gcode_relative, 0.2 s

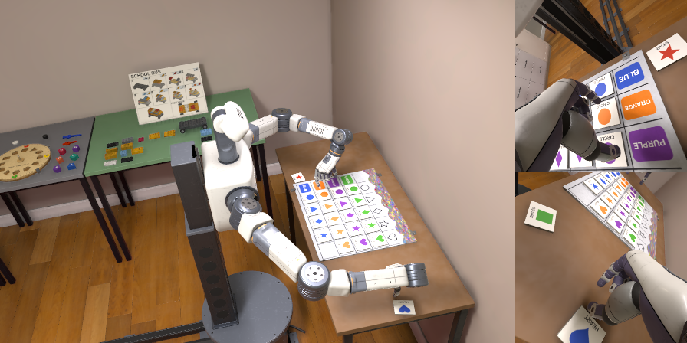R 533 -447 52, 0 0 -100, -6 100 0, 16, tips 15 25 125, 15 67 126, 6 43 74, -10 40 66, -22 39 59. L 471 176 68, 11 -7 -99, 96 28 8, 50, tips 15 -2 125, 15 -91 125, 6 -43 74, -10 -40 66, -21 -39 59. Base. Camera 47 -1416 1474, 6 78 -63, 98 -16 -11

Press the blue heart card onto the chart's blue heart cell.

T1 G91 G1 X0.0 Y0.0 Z0.0 A0.0 B0.0 C0.0 S8.4
T1 M100 (thumb) -0.1 2.9 0.0
T1 M100 (index) 1.0 -3.5 0.1
T2 G91 G1 X0.0 Y0.0 Z0.0 A0.0 B0.0 C0.0 S49.8
